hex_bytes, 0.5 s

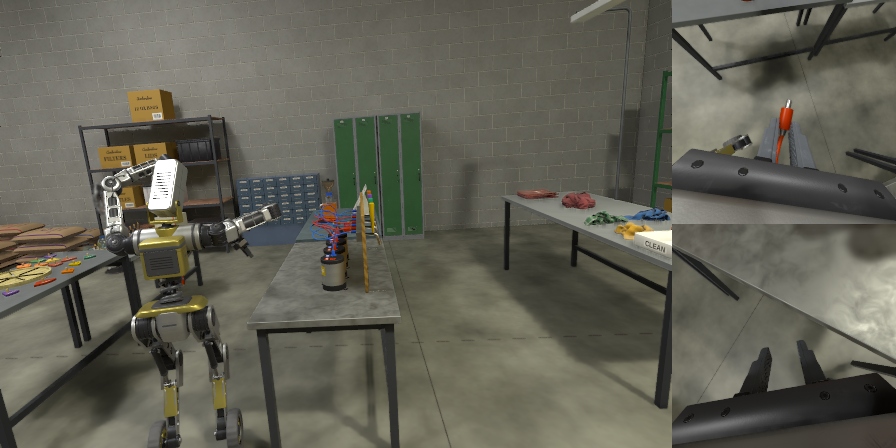R -539 597 2124, 39 86 31, 63 0 -78, 36. L -975 222 2098, -43 87 26, 52 0 86, 15. Base. Camera 1500, -2 21 98, 100 7 0

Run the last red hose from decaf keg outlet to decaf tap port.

800800800800800800AC3800800800800800800FFD88F7FF7C7
